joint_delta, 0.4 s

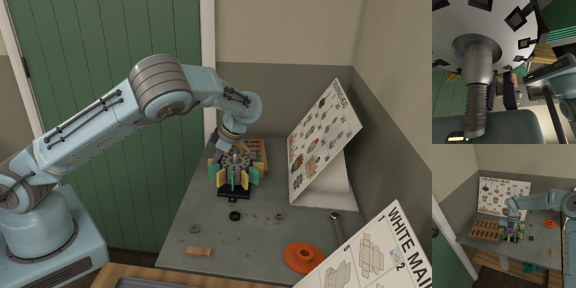R joints 46 53 54 92 -49 85 -145, 546 -74 105, -29 30 -91, -72 -69 1, 15. Torso joints 481. Camera 63 -749 606, 52 71 -47, 81 -59 -1

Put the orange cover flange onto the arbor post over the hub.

R520459510485517535494503
